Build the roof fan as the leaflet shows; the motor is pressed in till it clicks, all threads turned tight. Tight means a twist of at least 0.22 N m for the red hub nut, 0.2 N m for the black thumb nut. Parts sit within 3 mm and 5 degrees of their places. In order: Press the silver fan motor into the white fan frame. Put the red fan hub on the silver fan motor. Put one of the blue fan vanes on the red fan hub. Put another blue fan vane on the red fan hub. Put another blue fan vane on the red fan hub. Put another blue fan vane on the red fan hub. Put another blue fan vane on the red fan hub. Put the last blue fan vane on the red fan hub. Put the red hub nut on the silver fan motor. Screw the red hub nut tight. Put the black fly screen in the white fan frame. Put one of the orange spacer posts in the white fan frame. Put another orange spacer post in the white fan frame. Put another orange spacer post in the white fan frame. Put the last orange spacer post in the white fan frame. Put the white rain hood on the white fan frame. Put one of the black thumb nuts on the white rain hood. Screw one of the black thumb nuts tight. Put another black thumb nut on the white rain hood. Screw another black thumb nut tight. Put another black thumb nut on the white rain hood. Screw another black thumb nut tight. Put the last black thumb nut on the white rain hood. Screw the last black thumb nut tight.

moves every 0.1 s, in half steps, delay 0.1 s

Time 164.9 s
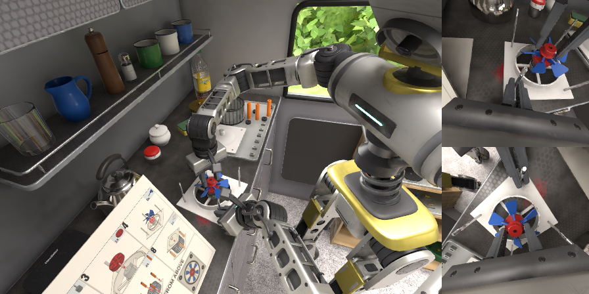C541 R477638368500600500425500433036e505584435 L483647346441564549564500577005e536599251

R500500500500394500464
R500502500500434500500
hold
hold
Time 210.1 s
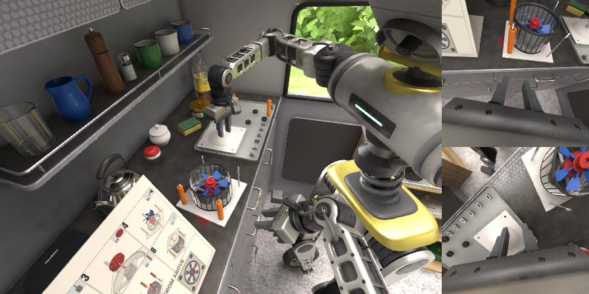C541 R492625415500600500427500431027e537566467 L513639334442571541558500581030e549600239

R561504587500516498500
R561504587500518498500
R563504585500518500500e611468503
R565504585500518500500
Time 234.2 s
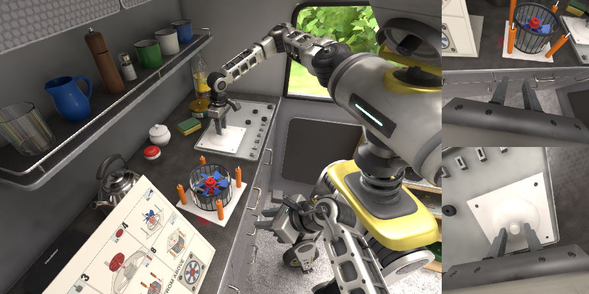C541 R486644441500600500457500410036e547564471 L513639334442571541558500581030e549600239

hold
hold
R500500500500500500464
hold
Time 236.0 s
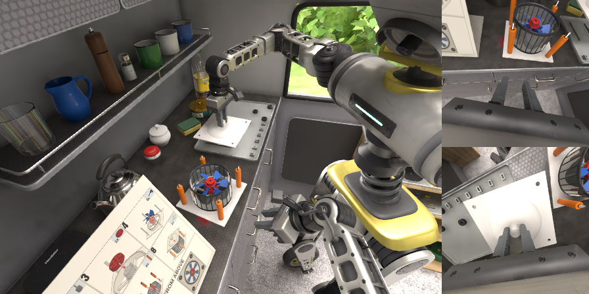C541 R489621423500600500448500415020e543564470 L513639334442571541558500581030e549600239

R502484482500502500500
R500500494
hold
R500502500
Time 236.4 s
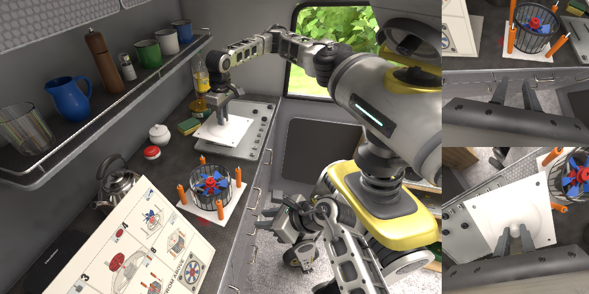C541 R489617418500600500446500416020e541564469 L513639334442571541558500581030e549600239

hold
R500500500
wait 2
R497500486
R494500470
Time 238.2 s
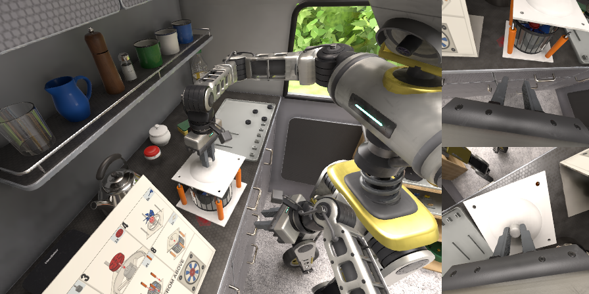C541 R478619369500600500446500416020e504574437 L513639334442571541558500582030e549600239

R497520492
R500514498
R500508500
R500508500
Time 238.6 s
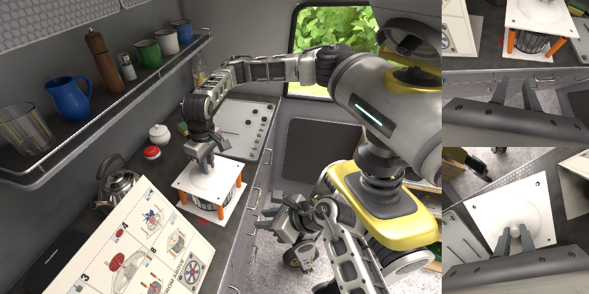C541 R477623367500600500446500416020e502576434 L513639334442571541558500581030e549600239

R500508500
R500508500
hold
hold
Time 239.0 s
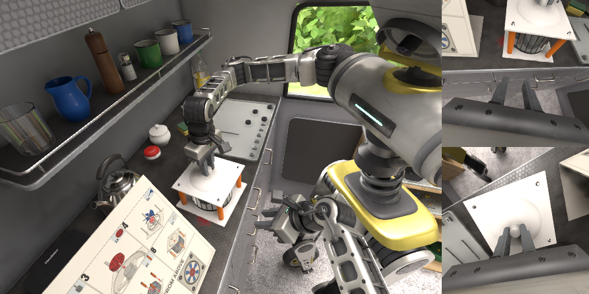C541 R477625367500600500446500416020e503577434 L513639334442571541558500581030e549600239

hold
R500504500
R500508500
R500508500
R500506500
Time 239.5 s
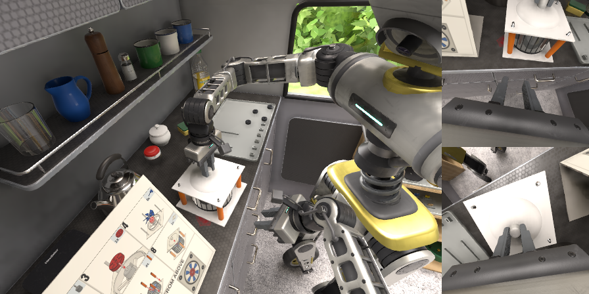C541 R477626367500600500446500416020e503578434 L513639334442571541558500581030e549600239

R498506502
R496506502
R498506502
R502506500
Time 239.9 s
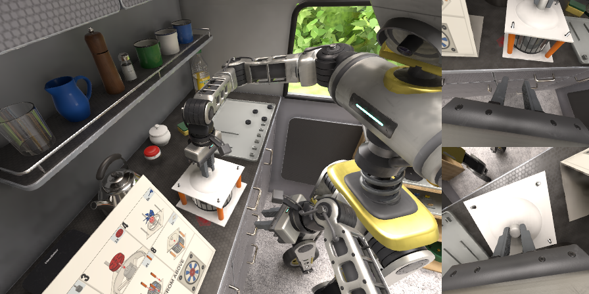C541 R477626367500600500446500416020e503578434 L513639334442571541558500581030e549600239

R506506498e500496502
hold
hold
R500506500
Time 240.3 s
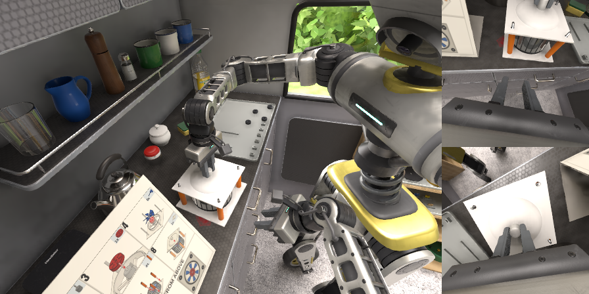C541 R477626367499600500446500416020e503577434 L513639334442571541558500581030e549600239

R498506498
R498506496
R498506498
R500506502
R502506506
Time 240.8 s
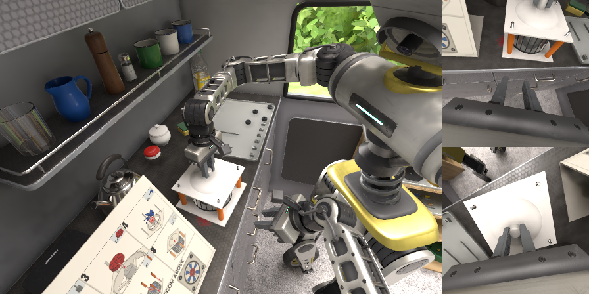C541 R477626367500600500446500416020e502577434 L513639334442571541558500581030e549600239

R503506508
R502506502
R500506498
hold
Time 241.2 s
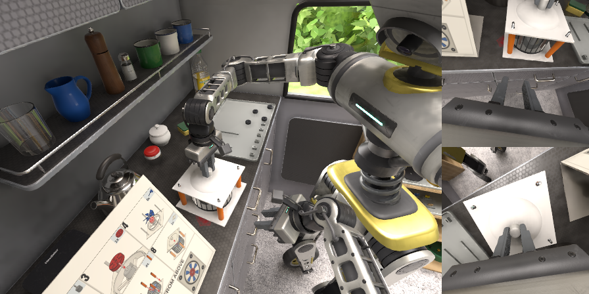C541 R477626367500600500446500416020e503577435 L513639334442571541558500581030e549600239

hold
R500506498500500500516
hold
hold
hold
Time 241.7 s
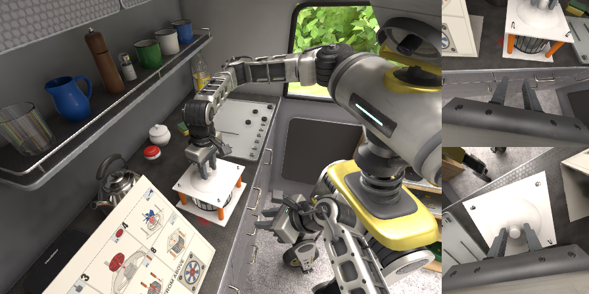C541 R477627367500600500446500416036e503577434 L513639334442571541558500581030e549600239

R500488500
R500466500
R505456512
R515462535500502500500
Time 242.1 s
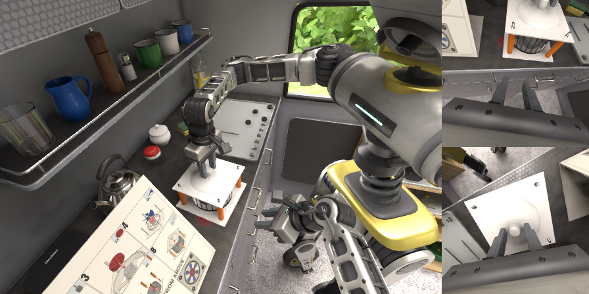C541 R477624367500600500446500416036e502576434 L513639334442571541558500581030e549600239

R520478550500506500500
R523496556500506500500
R528510566500506498500
R533518580500506498500
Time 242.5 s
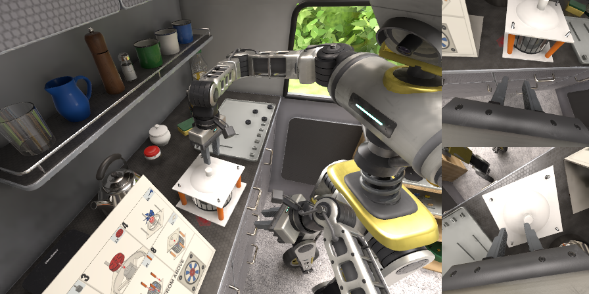C541 R481619376499600500444499417036e508574443 L513639334442571541558500581030e549600239

R538524591500508500500
R540526595500510500500
R540526597500510500500
R540526597502508500500
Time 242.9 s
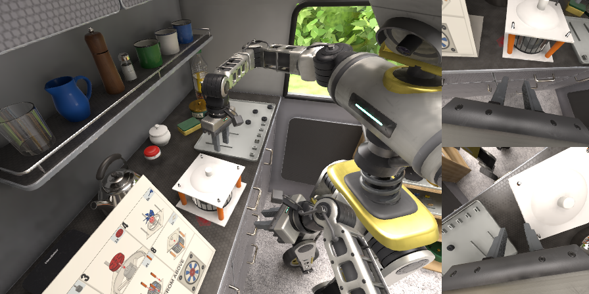C541 R488624395500600499439499421036e523572459 L513639334442571541558500581030e549600239

R540524595502508500500
R540524595500508498500
R540526597500508498500
R540526595500510500500
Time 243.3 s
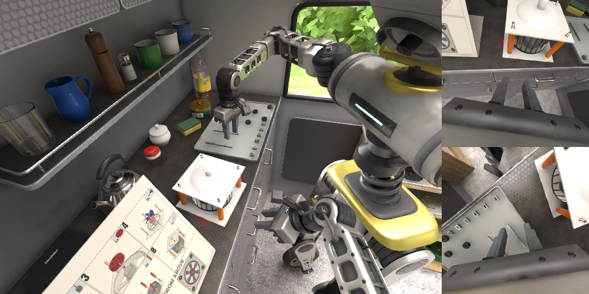C541 R497629417500600500434500425036e545564470 L513639334442571541558500581030e549600239

R540524595500510500500e587460511
R540524597502508500500
R540526597502508500500
R540526595500510500500
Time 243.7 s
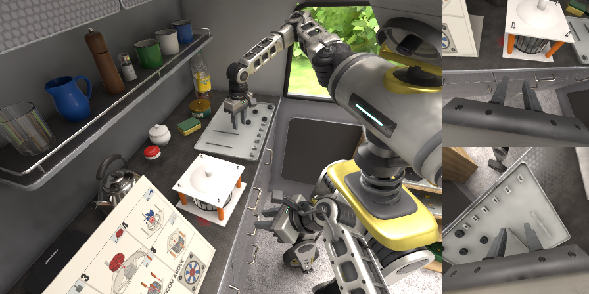C541 R505635438500600500429500430036e564555473 L513639334442571541558500581030e549600239

R538524591500510500500
R535522585500508500500
R530518570500506500500e526492494
R520512550502504500500e520498496
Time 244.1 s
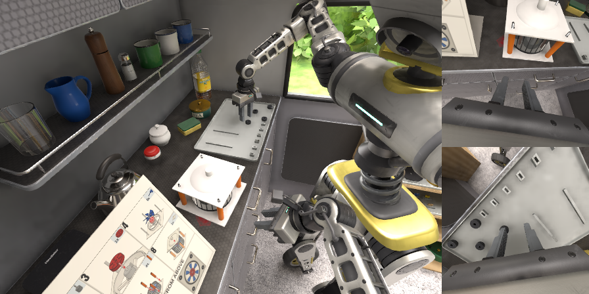C541 R513640458500600499424500435036e574548472 L513639334442571541558500581030e549600239

R510508529
R505508512
R502508502
hold
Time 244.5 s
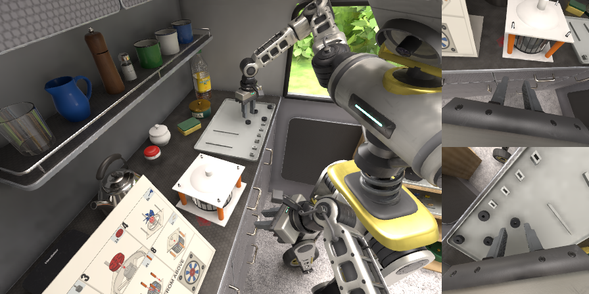C541 R516642466500600500423500436036e577548471 L513639334442571541558500581030e549600239

hold
hold
R498514500
R498530502
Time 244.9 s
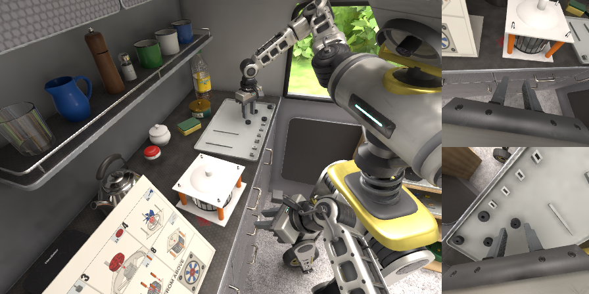C541 R516643466500600500423500436036e577548471 L513639334442571541558500581030e549600239

R498538504
R498536504
R500530502
R500524500
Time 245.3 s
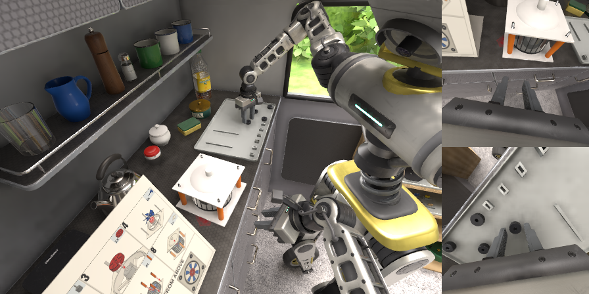C541 R516651466500600500423500436036e572550472 L513639334442571541558500581030e549600239

hold
R500504500
hold
R500500500500502500464
hold
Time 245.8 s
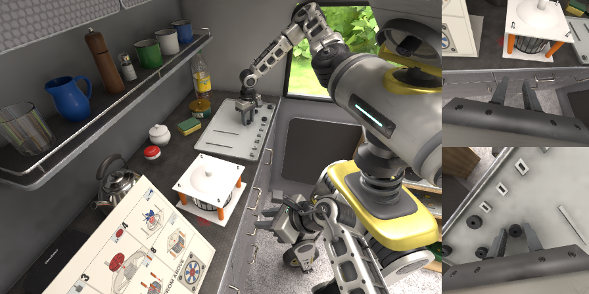C541 R516653466500600500423500436036e570551472 L513639334442571541558500581030e549600239

hold
hold
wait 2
R497484492500494500500 L487508509504506506470
R490468479500484500500 L471514518509512511500
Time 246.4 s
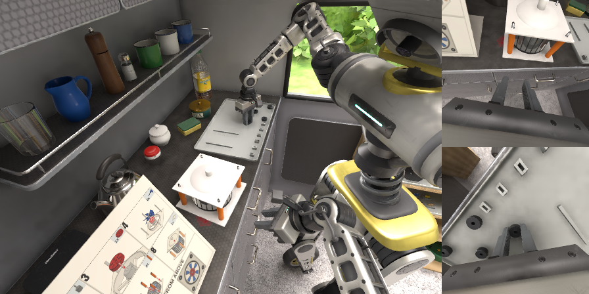C541 R516653466500600500423500437022e570551472 L513639334442571541558500581030e549600239

R478464450500466500500 L458522528513516517500
R468468424500448500500 L449526536518518519500
R460468411500438500500 L449524538515516517500
R460468407500436500500 L455520538511510511500e484512525
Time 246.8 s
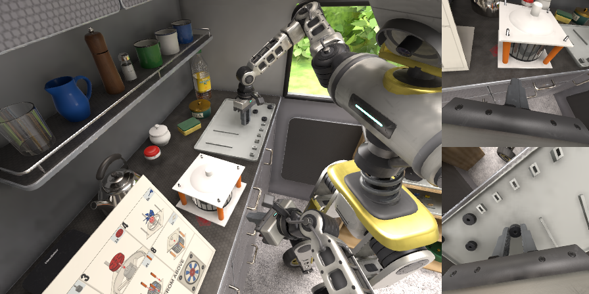C541 R512646456500600501440500420022e570551472 L504644339440560553566500575000e550602240

R460468407500434500500 L459518540506506505500
R458468407498434500500 L459516540
R458468407498436498500 L465514533
R460466405500436498500 L474514526
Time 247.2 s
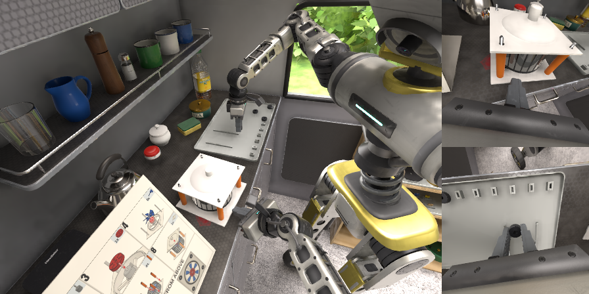C541 R503639435499600500486500401022e559557473 L494648348440553560570500571000e545605246

R466466403500434500500 L487516513
R474466402500434500500 L496518504
R482466401500436500500e417530473 L500516500500500502500
R492466400500436500500 L500514500
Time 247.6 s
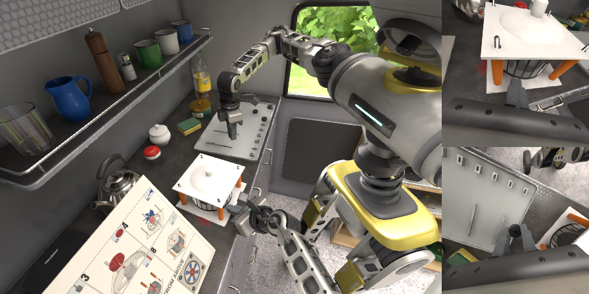C541 R496631414500600500535500406022e542566469 L491651351440553560570500571000e543607251

R500468400500436500500 L500518498
R508470399498436500500 L502522496
R514470403498440500500
R518470408500444500500 L503524494
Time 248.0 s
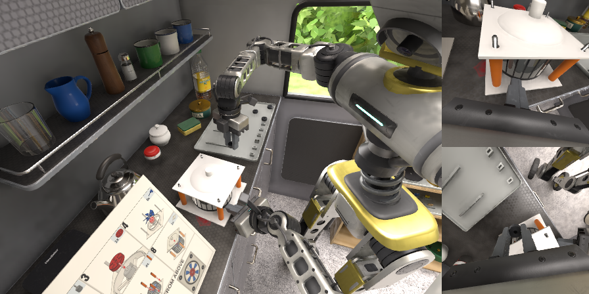C541 R496624392500600500575501434022e523571459 L490651352439551561571501571000e544608251

R514476425500454498500
R509484445500466498500
R506496471498482500500
R499504492
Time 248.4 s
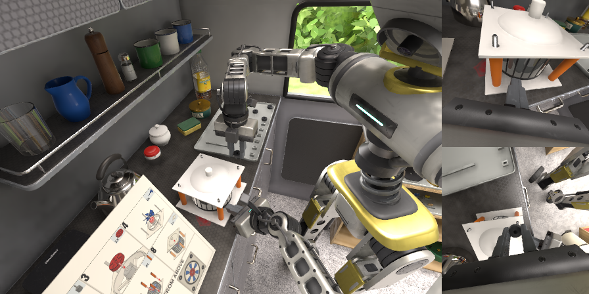C541 R500619376500600501593500464022e510573446 L490651352439550561571501571000e545609251

R498506500
hold
hold
hold
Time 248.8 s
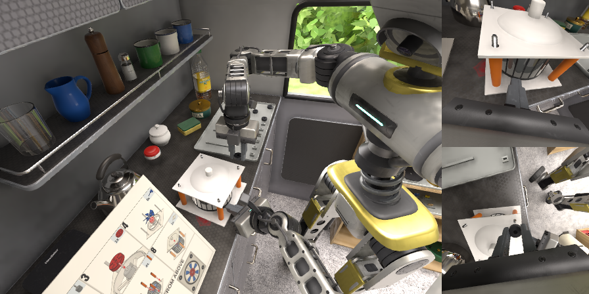C541 R500619374499600500594500467022e510574446 L490651352439550561571501571000e545609251

hold
hold
R496500500
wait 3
R498516500
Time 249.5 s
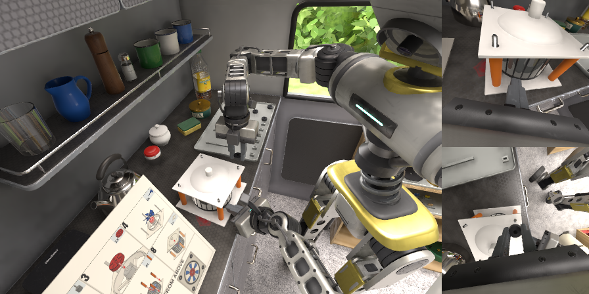C541 R500619375500600500594500466022e510574446 L490651352439550561571501571000e545609251

R496532500
R496538500
R498534500
R498524500
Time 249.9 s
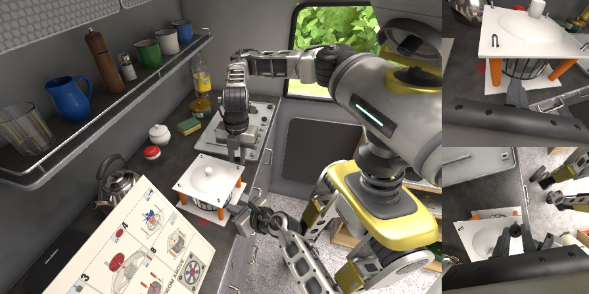C541 R500625375500600500594500466022e510576446 L490651352439550561571501571000e545609251

R498514500
R498510500
R498510500
R498510500
